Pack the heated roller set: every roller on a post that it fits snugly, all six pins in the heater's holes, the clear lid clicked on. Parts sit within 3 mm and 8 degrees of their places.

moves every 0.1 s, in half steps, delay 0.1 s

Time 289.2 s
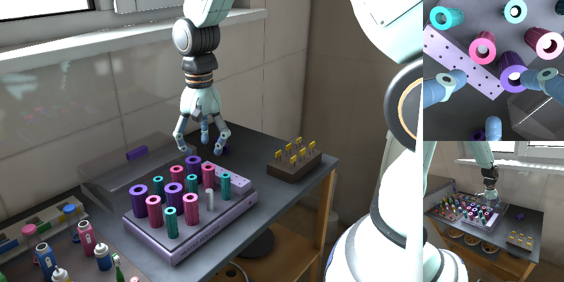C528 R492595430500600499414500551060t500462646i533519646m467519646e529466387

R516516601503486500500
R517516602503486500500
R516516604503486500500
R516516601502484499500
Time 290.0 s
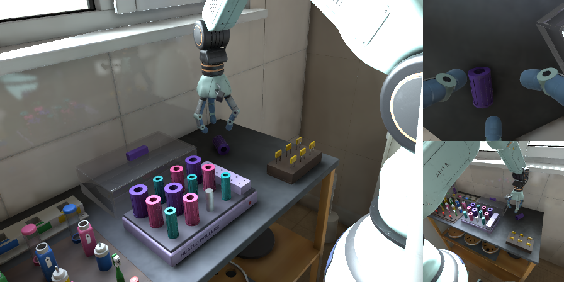C528 R499602474500600500405500530060t500462646i533519646m467519646e530488411

R511544569501490502500
R506544542
R502536514
R500522500
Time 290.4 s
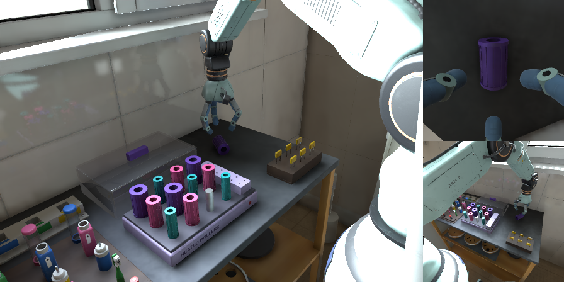C528 R501611484500600500403500526060t500462646i533519646m467519646e531500418

R499510498
hold
R500500500
hold
hold
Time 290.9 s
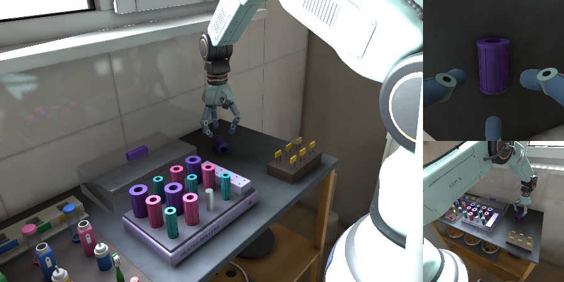C528 R501612484499600501403499526060t500462646i533519646m467519646e531500418

R500512500500498500500
R500522500
R500530500
R500532503
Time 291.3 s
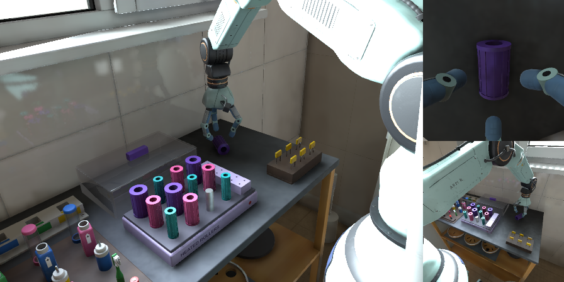C528 R501616484499600501403499525060t500462646i533519646m467519646e530503419

R500532500
R500526500
R500514500
hold
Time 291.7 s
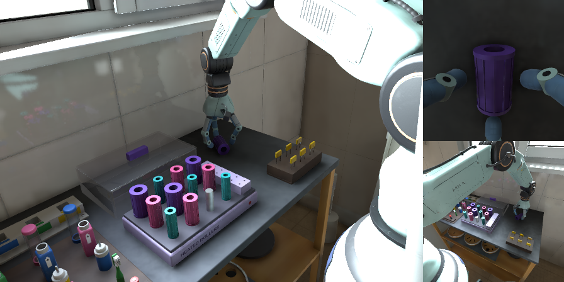C528 R501621484499600501403499525060t500462646i533519646m467519646e530507420

hold
hold
R500502500
R500504500
R500506500
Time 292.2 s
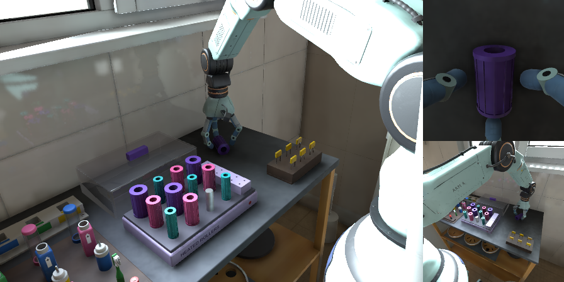C528 R501622484499600501403499525060t500462646i533519646m467519646e530507420

R500506500
R500506500
R500504500
R500504500
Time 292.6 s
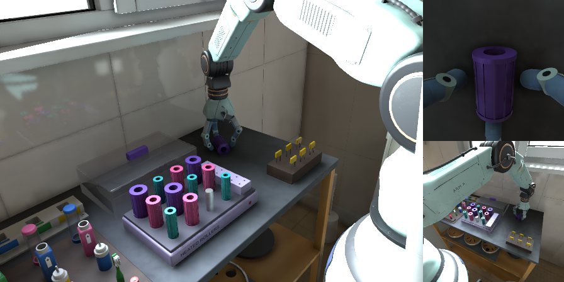C528 R501623484499600501403499525060t500462646i533519646m467519646e530508420

hold
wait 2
Rt500511500i491494500m510494500
hold
Rt500511500i491494500m509495500
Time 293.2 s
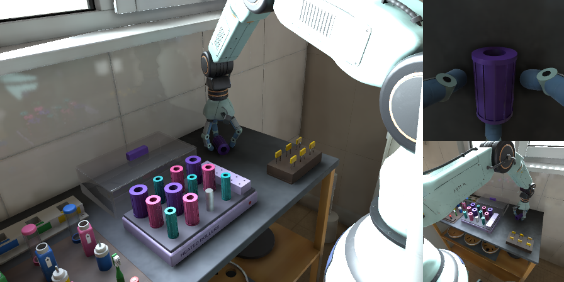C528 R501623484499600501403499525051t500467646i529517646m471517647e530508420

Rt500502499i497498499m504498499
Rt500507497i490494496m509495496
Rt500513495i483489492m515491492
Rt500515494i482488491m516491491
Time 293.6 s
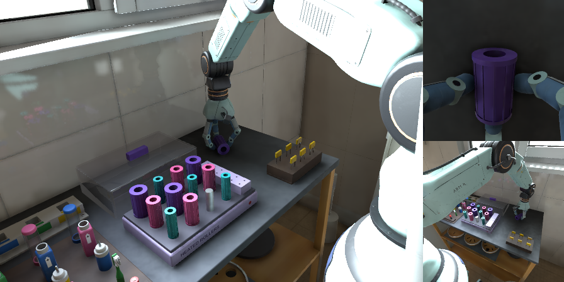C528 R501623484499600501403499525036t500472646i523515646m481511644e530508420

Rt500516495i483487492m513492494
Rt500515494i484487492
hold
Ri485486492m513492493
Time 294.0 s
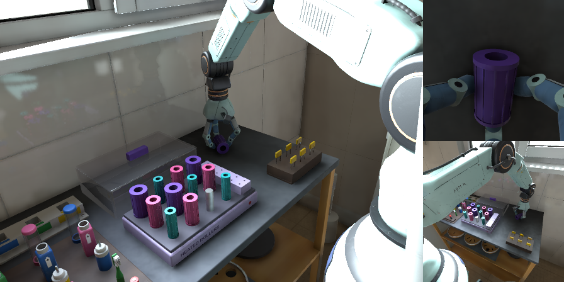C528 R501623484499600501403499525032t500474646i522515645m483510644e530508420

Rt500509497i491489496m507495496
hold
R500490500i491488496
R500476500
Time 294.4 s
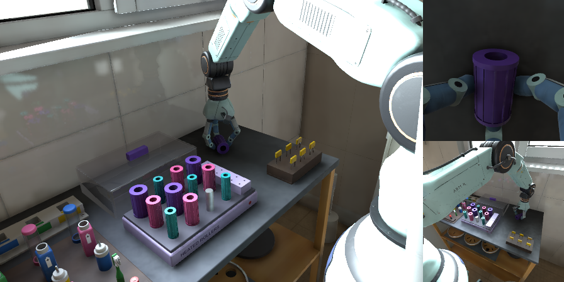C528 R501623484499600501403499525033t500474646i523515646m483510644e530507420

R504456492500502500500i489488495m505497498
R509440480499506498500t500511496i489487494m501500500
R522446458499512498500
R536474431500522500500t500512495i488485493
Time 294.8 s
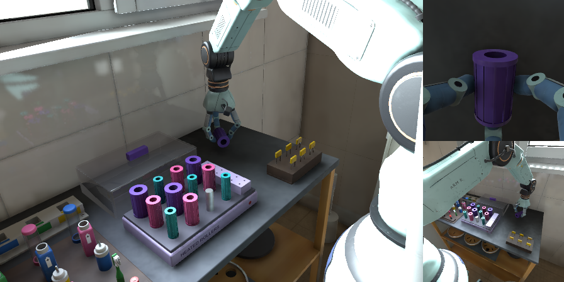C528 R502613481500600501404500528029t500474646i523515646m488507642e531496416

R543498415500528500500m501500500
R545504413500526500500t500513495i487484492m502500500
R536510434499520498500t500515494i485482490m504498498
R521520462497512500500i484481490
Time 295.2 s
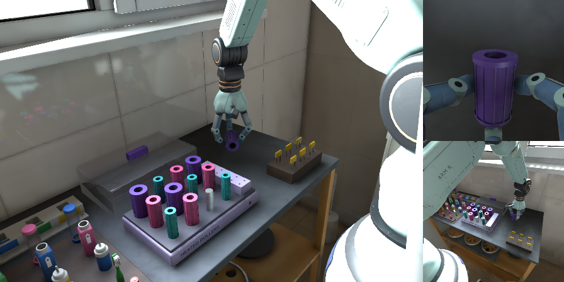C528 R512612464499600502411499546029t500474646i523514646m488507642e534483409

R507522484497506500500i485481490
R502514496m502499499
Ri486481490m501500500
R500502500
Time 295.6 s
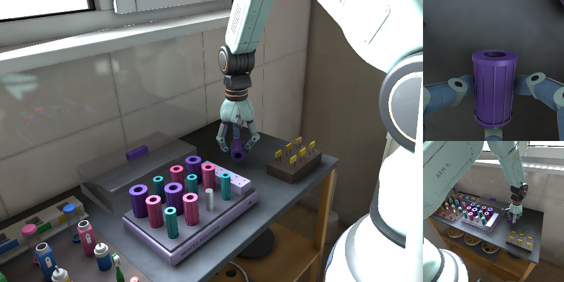C528 R513616460500600501413500549027t500474646i523514646m490506641e534484410

Rm500501501
R500500500
Ri487480490m499501501
R500506500
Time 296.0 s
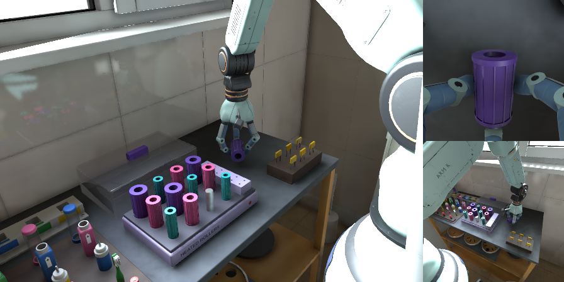C528 R513616460500600500413500549028t500474646i523514646m489506641e534485410

R500518500496500501500m498502502
R499528498493500501500
R500530500493500501500
R500524500494500499500
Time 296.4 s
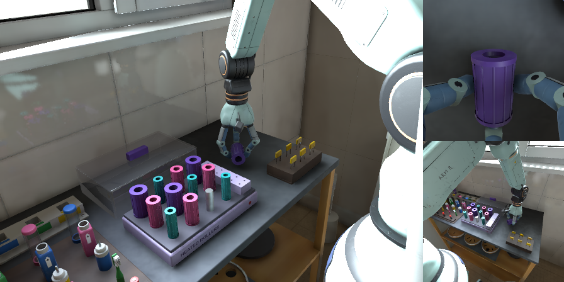C528 R513620460500600497413501549028t500474646i523513646m489507642e533489413

hold
R499502498t501514495i486482491m497501502
hold
hold
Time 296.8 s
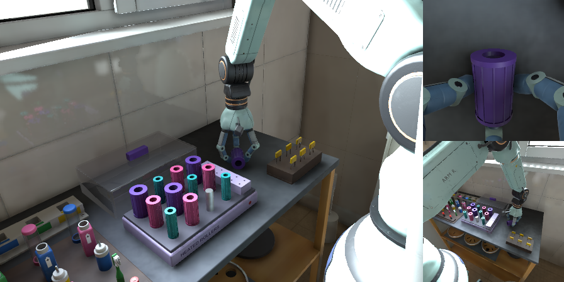C528 R513622460500600495413502549029t500474646i523513646m489507642e533491414

R500502500i487483492m496502502
R500504500t501513495i487484492m496502502
R500506500t501513495i488484492m495502502
R500508500t501513495
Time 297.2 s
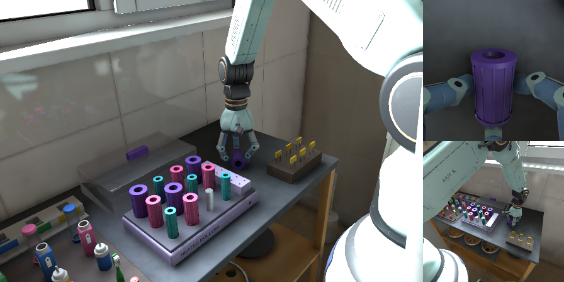C528 R513623460500600495413502549029t500473646i523513646m487507642e533491414

R500506500
R500498500t501516493i484482490m498501502
hold
Rt501515494i486483491
